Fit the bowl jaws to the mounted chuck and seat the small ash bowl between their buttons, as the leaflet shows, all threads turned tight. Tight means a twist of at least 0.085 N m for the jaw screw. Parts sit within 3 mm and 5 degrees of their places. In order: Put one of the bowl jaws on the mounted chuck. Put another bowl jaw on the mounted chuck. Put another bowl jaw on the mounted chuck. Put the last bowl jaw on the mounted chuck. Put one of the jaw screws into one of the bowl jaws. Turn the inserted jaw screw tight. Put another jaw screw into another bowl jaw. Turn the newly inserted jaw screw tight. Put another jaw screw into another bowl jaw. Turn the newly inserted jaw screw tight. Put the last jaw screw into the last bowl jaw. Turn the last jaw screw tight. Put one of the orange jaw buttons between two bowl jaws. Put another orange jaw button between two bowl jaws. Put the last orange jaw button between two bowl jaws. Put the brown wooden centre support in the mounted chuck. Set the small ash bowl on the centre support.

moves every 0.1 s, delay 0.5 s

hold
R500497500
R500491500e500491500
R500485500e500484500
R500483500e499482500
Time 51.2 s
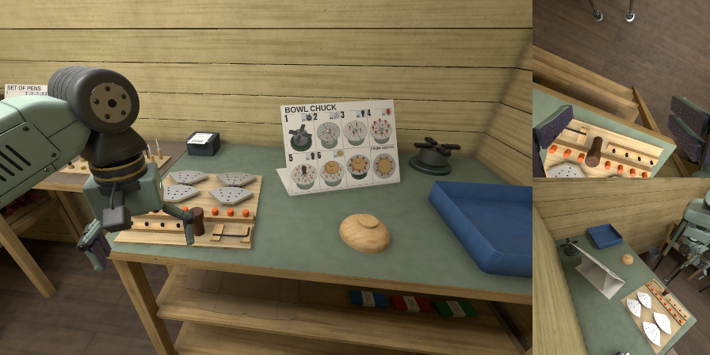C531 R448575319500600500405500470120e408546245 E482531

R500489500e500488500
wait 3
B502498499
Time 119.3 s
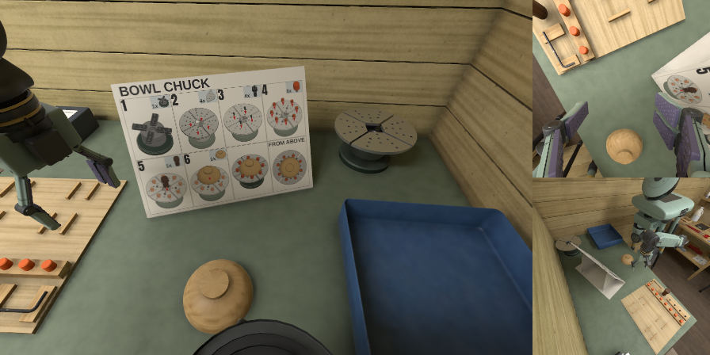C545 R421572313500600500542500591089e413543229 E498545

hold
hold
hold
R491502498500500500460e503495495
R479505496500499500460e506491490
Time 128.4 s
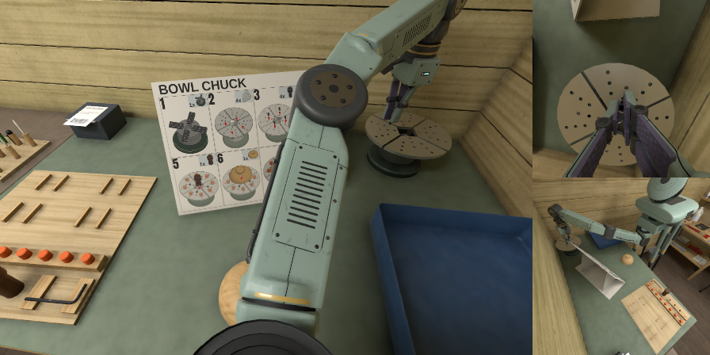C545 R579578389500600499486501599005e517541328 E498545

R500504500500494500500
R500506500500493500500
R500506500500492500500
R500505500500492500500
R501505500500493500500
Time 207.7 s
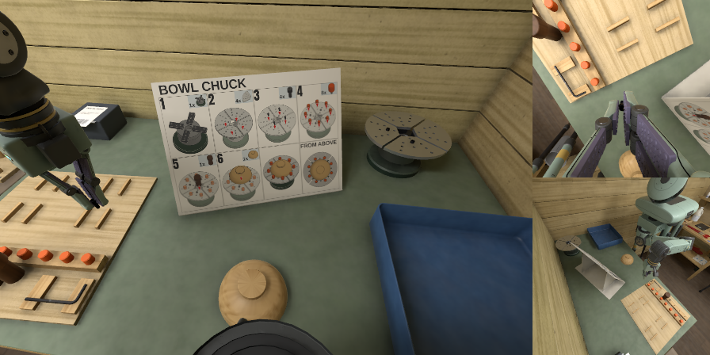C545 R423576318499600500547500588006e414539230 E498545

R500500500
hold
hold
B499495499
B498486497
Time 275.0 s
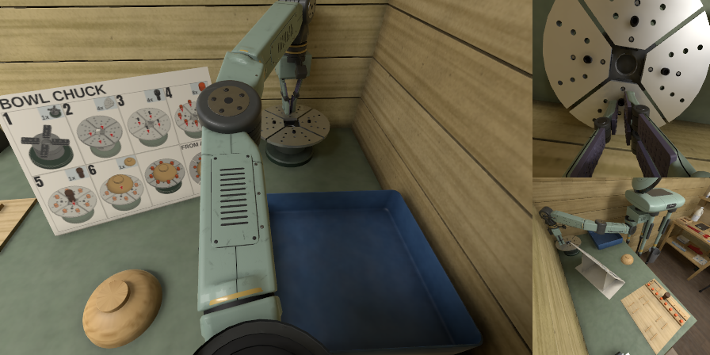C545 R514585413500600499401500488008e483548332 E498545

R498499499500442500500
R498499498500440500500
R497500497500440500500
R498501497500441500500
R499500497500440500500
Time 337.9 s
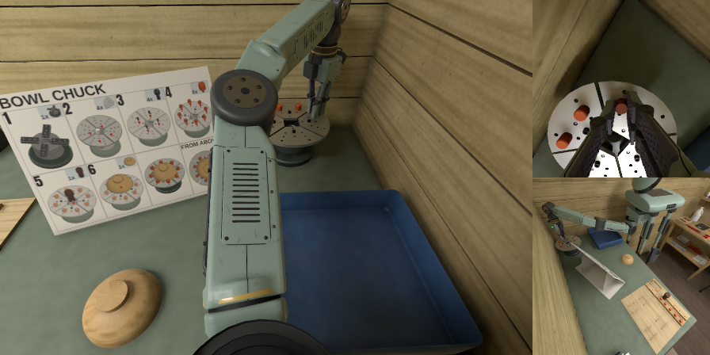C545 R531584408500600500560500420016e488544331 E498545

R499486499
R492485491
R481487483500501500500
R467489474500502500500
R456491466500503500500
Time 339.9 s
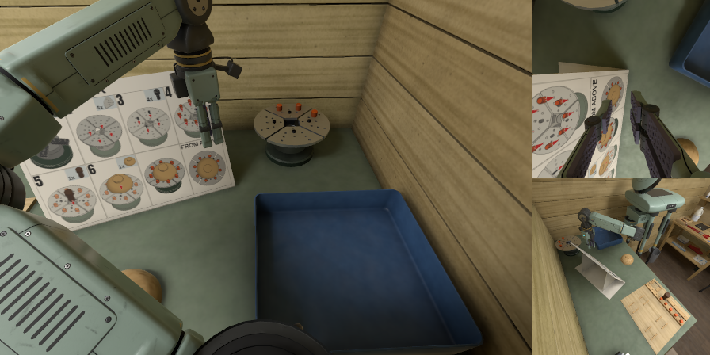C545 R462574359500600500546500411026e423536284 E498545

R441500469500504500500e496500461
R441501471499504500500e500495466
R440501471499504501500e500499472
R440502472500504501500
R440502473500504501500e500502481
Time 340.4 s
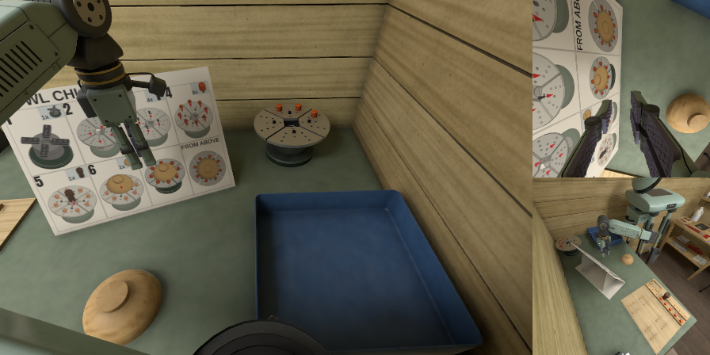C545 R430574342500600500539500408026e413542260 E498545

R439503473500504500500e503495485
R440503475500504501500
R440504476500504501500
R443505478500504501500
R449506482499504501500
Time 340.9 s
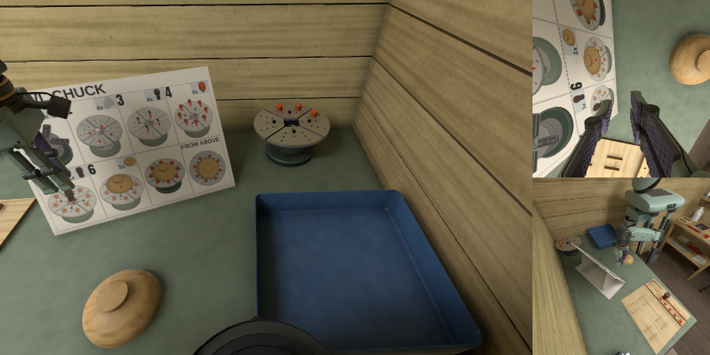C545 R398574326501600500531500405026e411543243 E498545

R458507487499503501500
R470508493500502501500
R480509497
R491506500500501502500
R497502501
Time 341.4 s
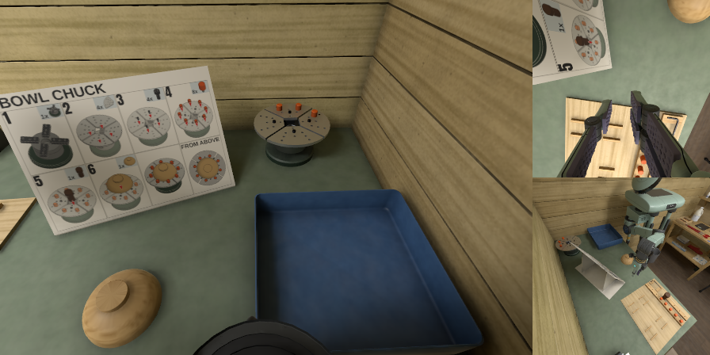C545 R366576312501600500524500403026e411544239 E498545

hold
hold
hold
B500501501
B500503502
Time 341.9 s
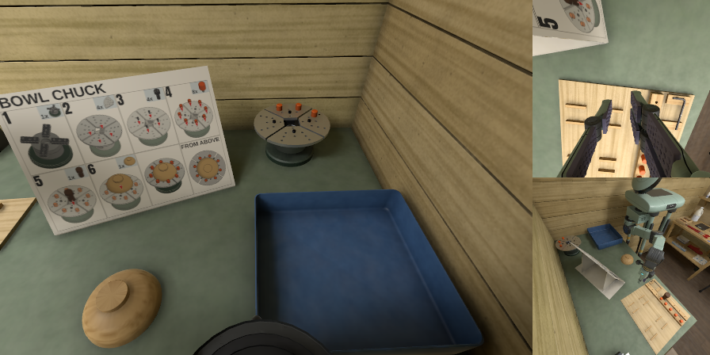C545 R355579309500600500521500402026e410546244 E498545

B500505503
B501507503
B501508504
B501509505
B501509506
B501510506
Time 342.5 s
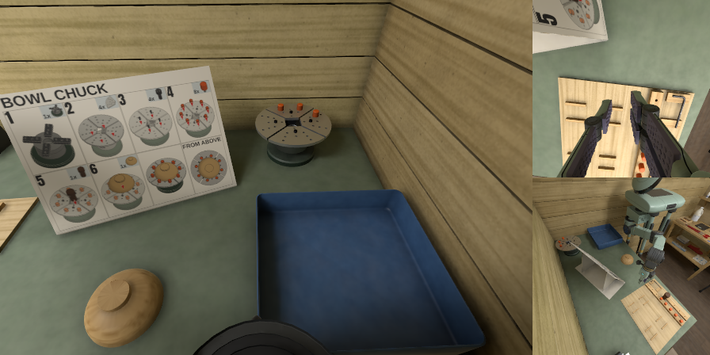C545 R354579309500600500521500402026e410546244 E498545

B500509505
B500509505
B501507504
B501505503
B500503502
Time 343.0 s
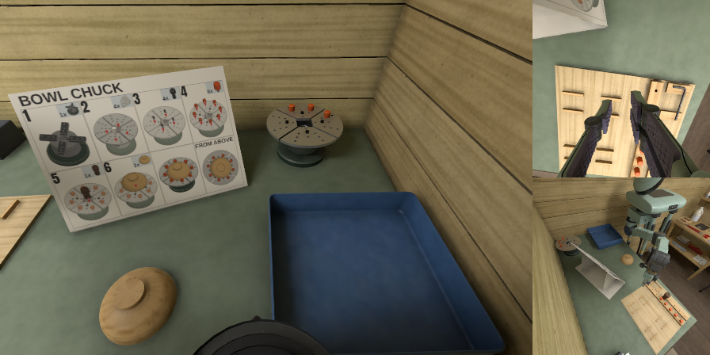C545 R355579309500600500521500402026e411546244 E498545

hold
hold
hold
hold
hold
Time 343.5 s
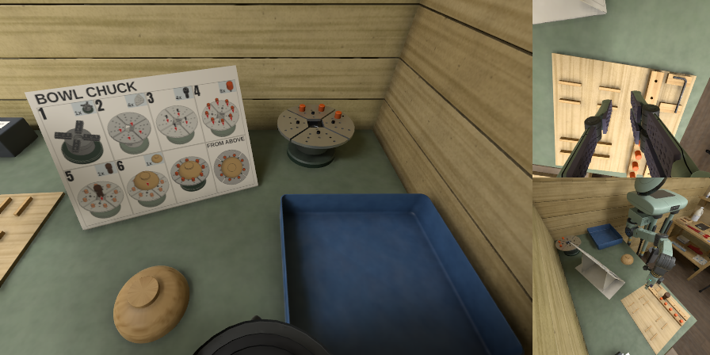C545 R355579309500600500521500402026e410546244 E498545

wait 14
B500504500
B500511501
B500519502
B501525502
B501531502
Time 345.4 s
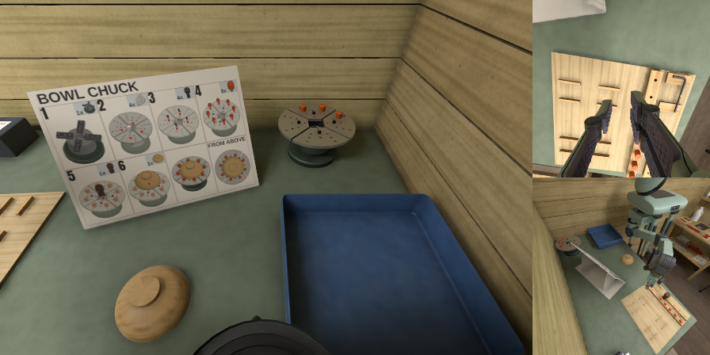C545 R355579309500600500521500402026e410546244 E498545

B501536503
B500538503
B500539503
B501539503
B501536503
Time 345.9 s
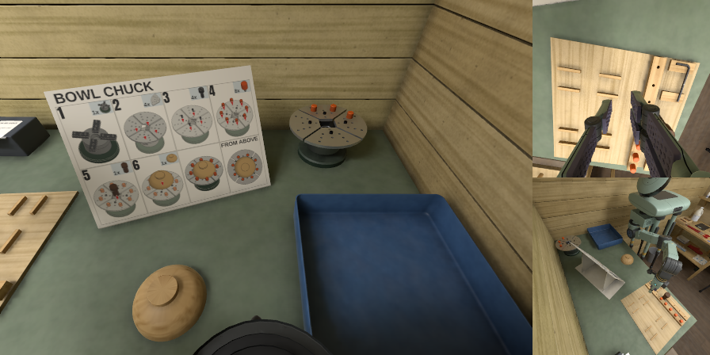C545 R354579309499600500521500402026e412546244 E498545

B501533503
B500527503
B500521502
B500514501
B500506500
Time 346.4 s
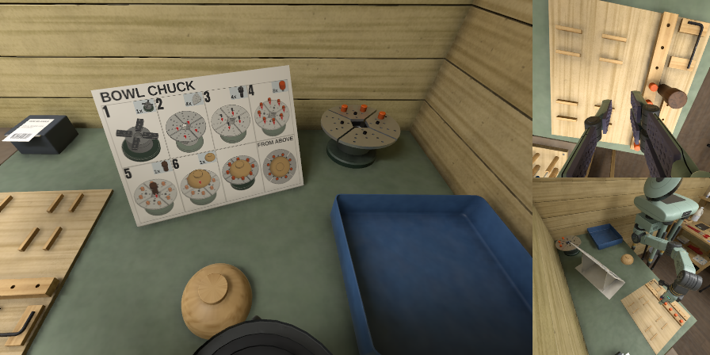C545 R355579309500600500521500402026e412546244 E498545

hold
hold
hold
hold
hold
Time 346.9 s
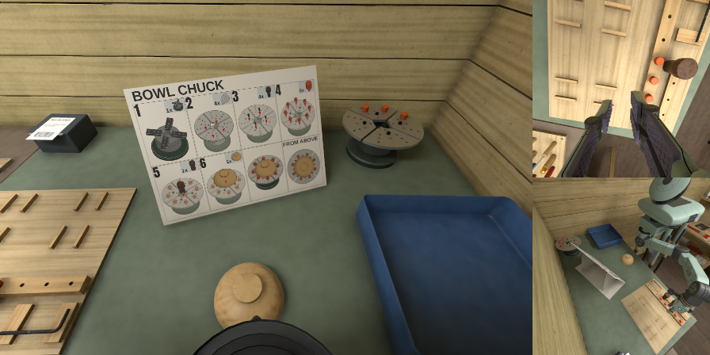C545 R355579309500600500521500402026e411546244 E498545

R499504491500500500505
R497509482
R495518472
R494527466
R495532469
R496532478
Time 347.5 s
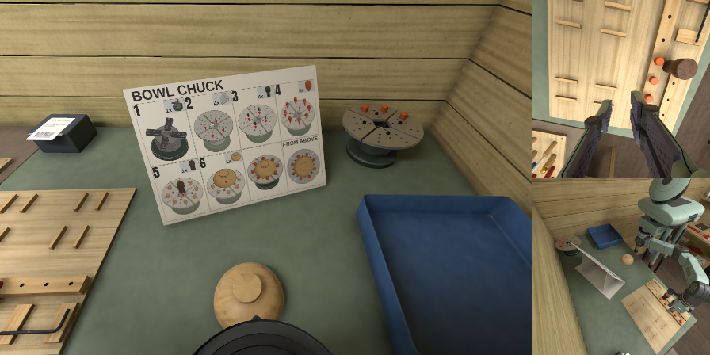C545 R355579309500600500521500402026e410546244 E498545

R498528487
R499520495
R500510499
hold
hold
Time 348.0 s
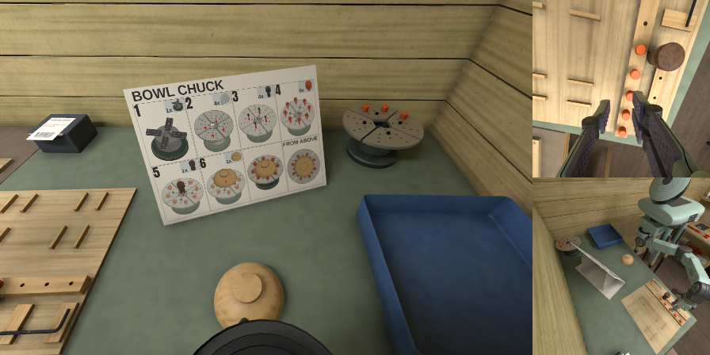C545 R352590295499600500521500402031e410552230 E498545

hold
R500504500
R500508500500500499494
R499510499
R499508500
R500505500
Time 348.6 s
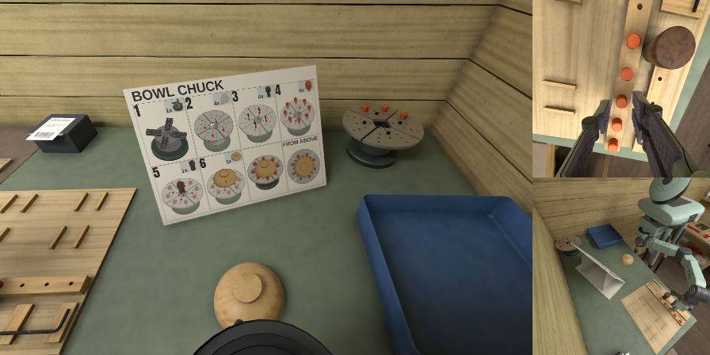C545 R352599292500600500521500402031e410557225 E498545

R500502500500500500483
hold
R500501500
hold
hold
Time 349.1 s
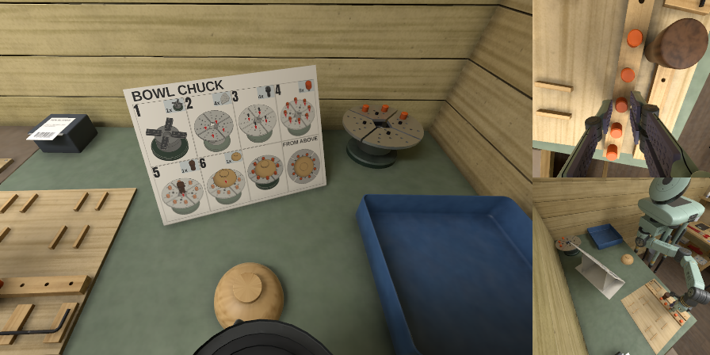C545 R351603292501600500521500402025e410559225 E498545

hold
R500498500
R500489500
R501477500
R506467500
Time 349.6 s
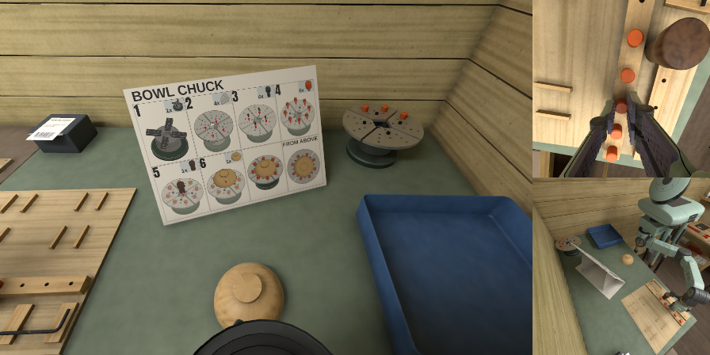C545 R351603292501600500521500402016e410559225 E498545

R513463501
R528461504
R543463508500500500500
R553468512
R557475515
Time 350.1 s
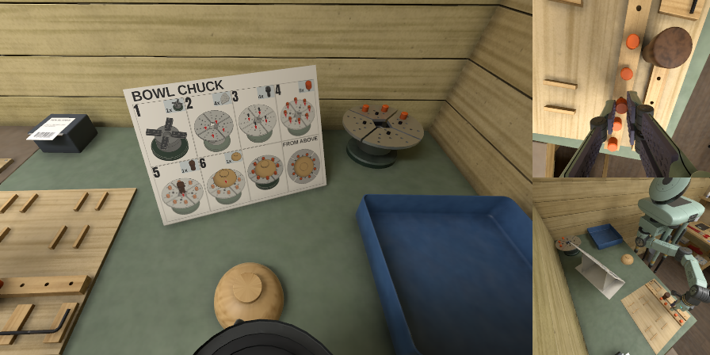C545 R352597292501600500521500402015e410557226 E498545

R559482517
R561485518
R561488518
R561490520
R561492521e498495512
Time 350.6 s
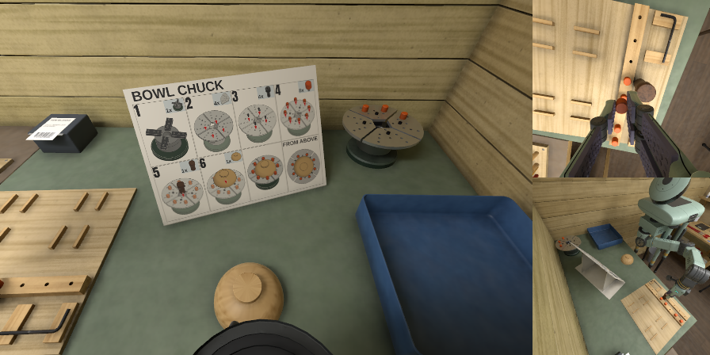C545 R372578296499600500521500402015e414546221 E498545

R561493522e495499518
R562495523e494500524
R562496523e494498530
R561497524e495497534
R560498524e495500541
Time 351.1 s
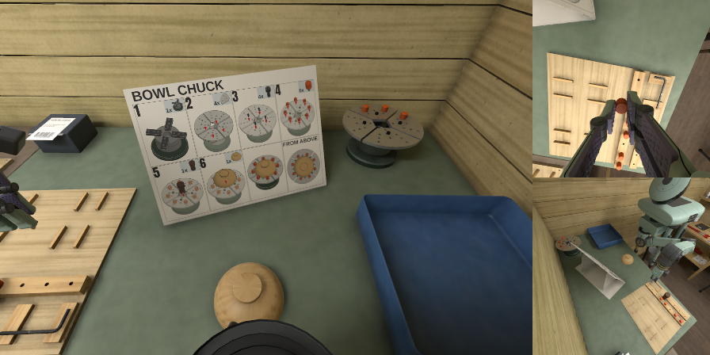C545 R405571306499600500521500402015e417540221 E498545

R561499525e497499546
R561499526e499500552
R561500527e504497555
R559501528e510495555
R559501528e515494556
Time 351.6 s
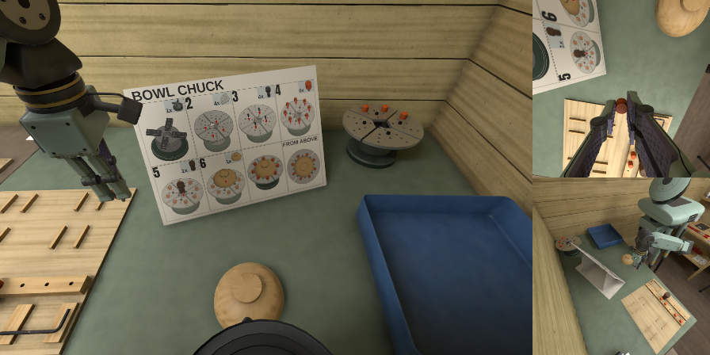C545 R438568318499600500521500402015e414538234 E498545

R560501528e520493556
R560502529
R559502530e530490550
R559503531e533501556
R558504532e536503554
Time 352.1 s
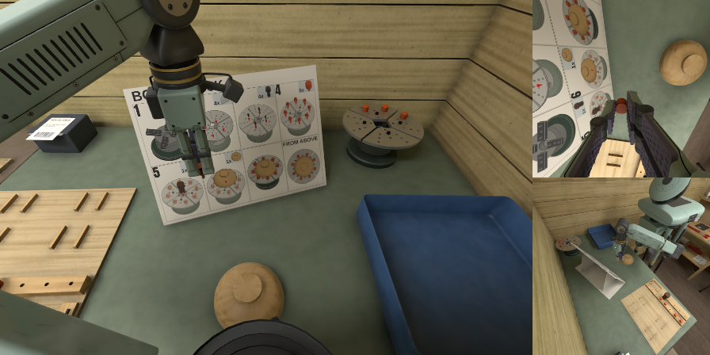C545 R470568332499600500521500402015e416535262 E498545

R557505532e541500548
R557504533e544508548
R556506534e547511545
R557507535e551507539
R555507535
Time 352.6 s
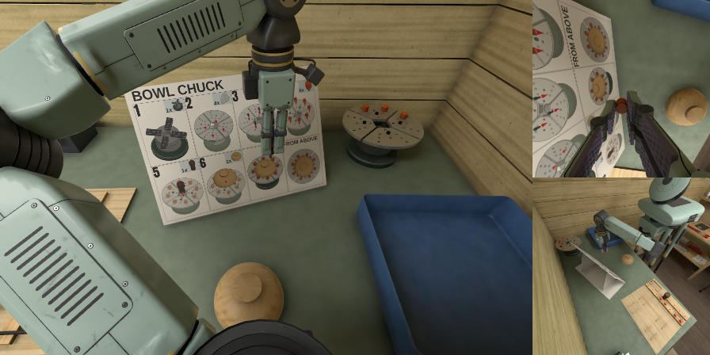C545 R505569350500600499521499402015e435532298 E498545

R554507536
R552509539
R548510538
R539510534
R529509530
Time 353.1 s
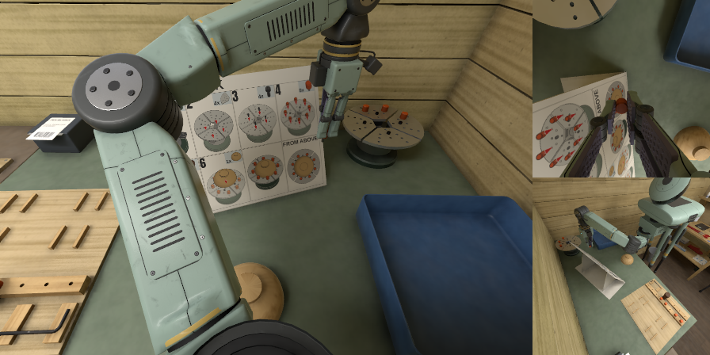C545 R532571365500600499521499402015e456534317 E498545

R518508524
R509507517
R503504510
R501502505
hold
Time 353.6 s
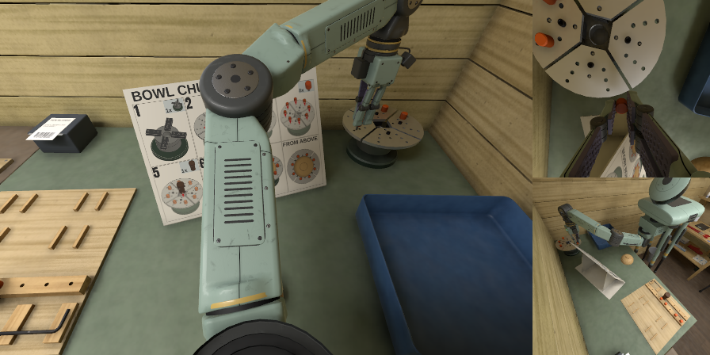C545 R556576384500600499521499402015e487538329 E498545

hold
R500500500
hold
hold
R500502500
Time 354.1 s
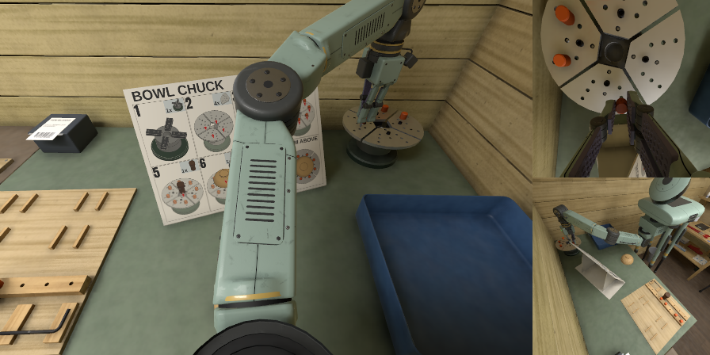C545 R560578391500600500521500402015e497541330 E498545

R501505500
R500506500
R500506500
R500506500
R500506500
R500506500
R500506500
R500506500
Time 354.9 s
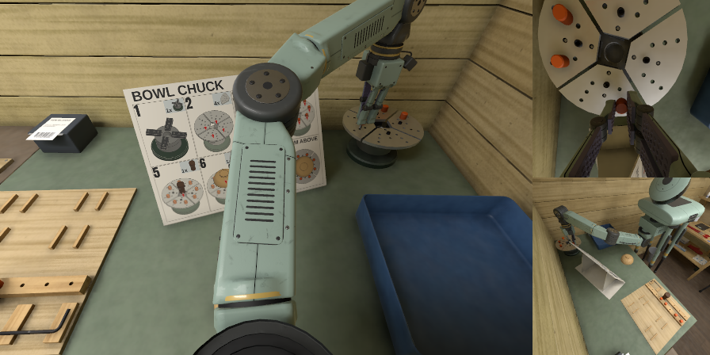C545 R560580391500600500521500402015e496542331 E498545

R500505500
hold
hold
R500502500499500500510
hold
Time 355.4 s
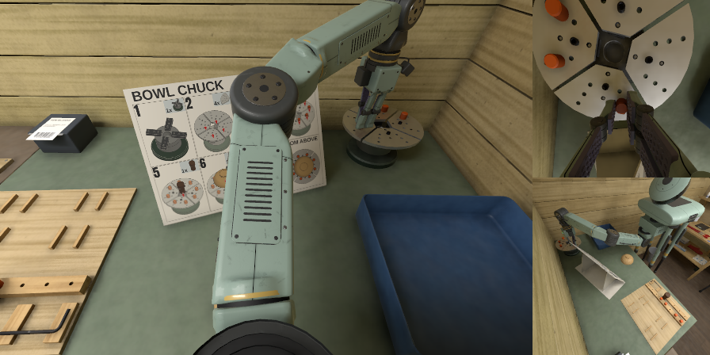C545 R560583391500600500521500402015e495543331 E498545

hold
hold
R500497500
R500490500
R500482499
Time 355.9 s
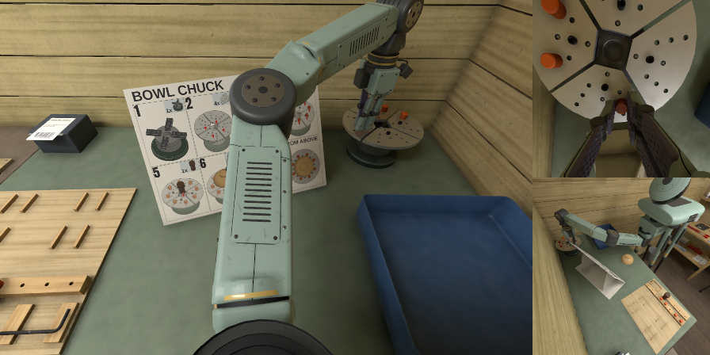C545 R560584391500600500521499402019e495544332 E498545

R498475495
R491469489
R478464482
R466462475500499500505
R455468471
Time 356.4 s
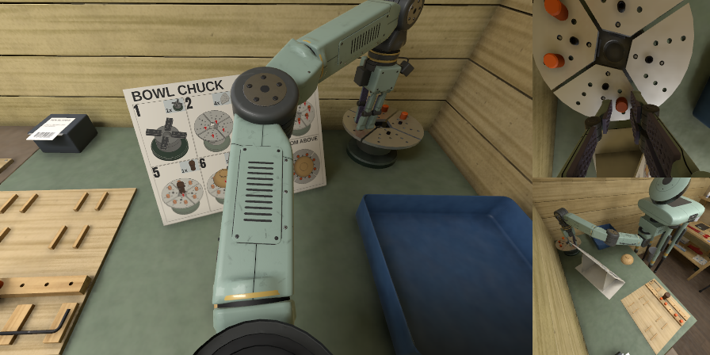C545 R560582391500600499521499402026e496543331 E498545

R450477471500499500500
R445485471499498500500
R443490471
R441494471499499501500
R440497472499498501500
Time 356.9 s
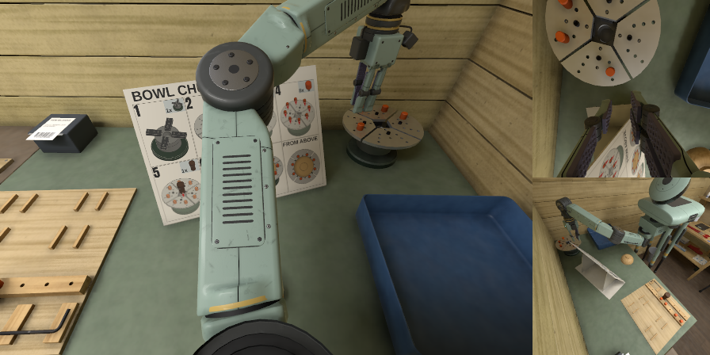C545 R549564381500600500522500402028e487534327 E498545

R441500473
R441502474498499500500
R440504473498498500500
R440505473
R440507474499499500500
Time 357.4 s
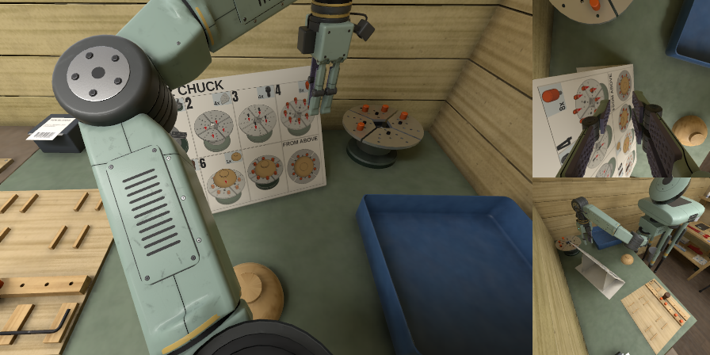C545 R519557366500600501524501403031e456529314 E498545

R440508475499499500500
R439509475499498501500e471506449
R441509475e476502446
R440510474499498500500e481501444
R440511476e485504448
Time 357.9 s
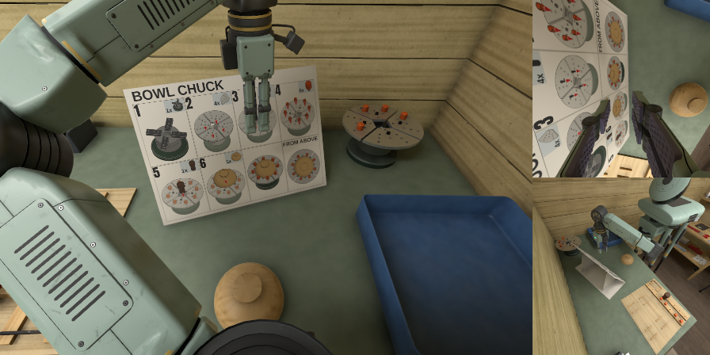C545 R488559351500600501527500404031e431533294 E498545

R441512476500499500500e491501448
R440512476500498501500e493504452
R441512476e497503457
R442514477e499503460
R441514476500498500500e499508466
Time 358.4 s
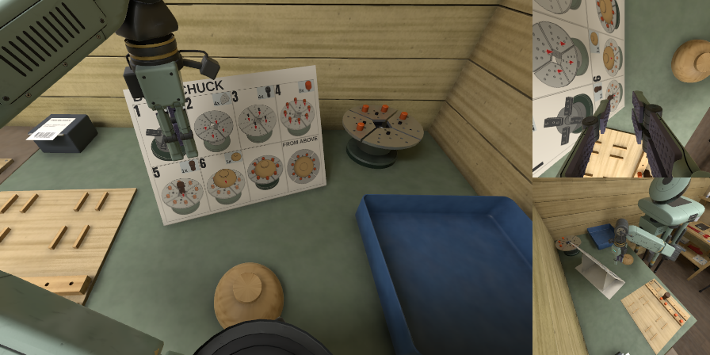C545 R455564337501600500530500405031e416538267 E498545

R442514476e499510471
R440516476500498501500e503502473
R443515477e503501479
R442515477500499501500
R442517478500498501500
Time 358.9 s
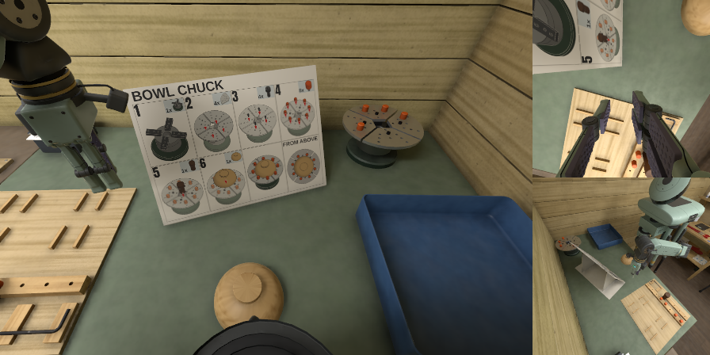C545 R423571324500600500532500405031e413540241 E498545

R441518478
R443518478500499501500e500503495
R442519478500498501500e500499500
R442520478e497504505
R444521480500499501500
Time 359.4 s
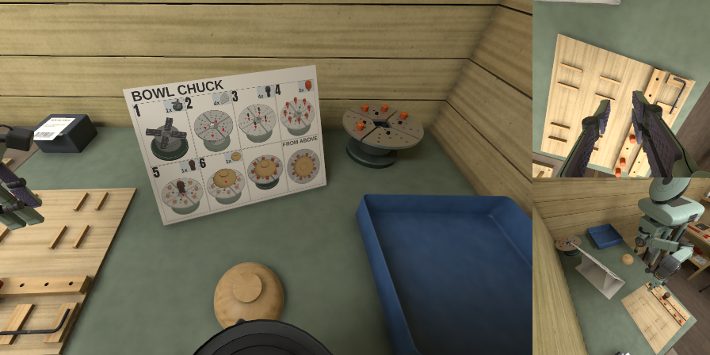C545 R391579311501600500535500406031e413544228 E498545

R449520482500499501500
R457518485
R467516489500499502500
R477514493
R485511497
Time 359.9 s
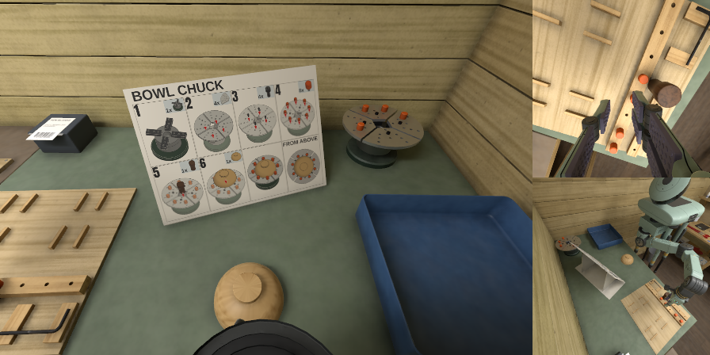C545 R357590298501600500538500407031e411550228 E498545

hold
hold
hold
R500500501
hold
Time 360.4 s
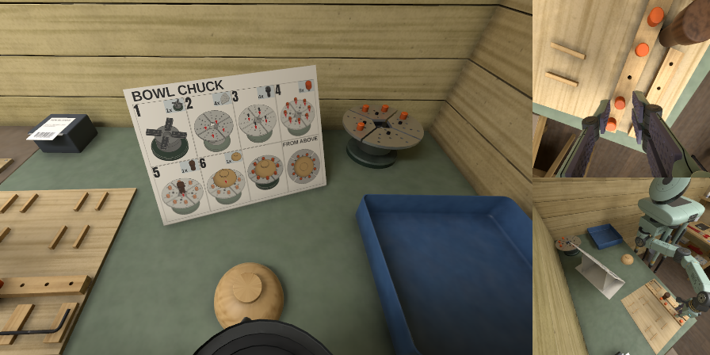C545 R341598291501600500539500408031e409554233 E498545

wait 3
R500505501
R500509501500499499494
R500510500
R500508500500500500500
R500505500
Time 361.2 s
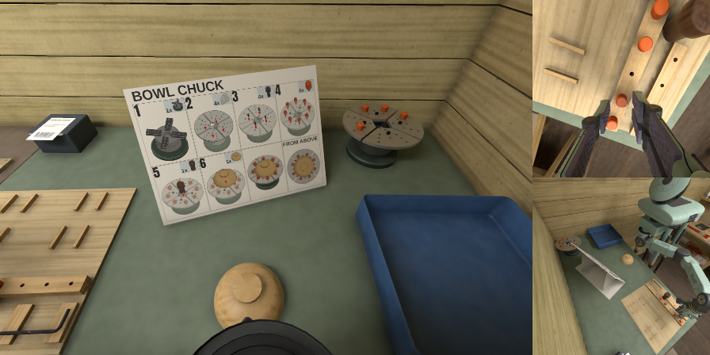C545 R340599291500600500539500408031e409555234 E498545

R500503500500500500483
hold
hold
hold
hold
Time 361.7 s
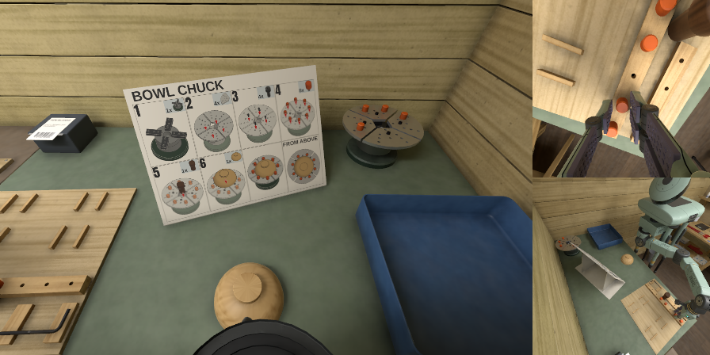C545 R340603292500600500539500408025e408557234 E498545

hold
R500498500
R501488500
R503478501
R513473504
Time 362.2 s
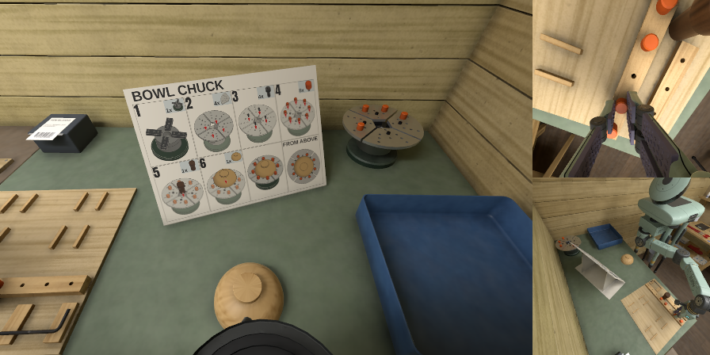C545 R340604292500600500540500408016e408557234 E498545

R526474510
R541478515
R553482519
R560485521
R560487522
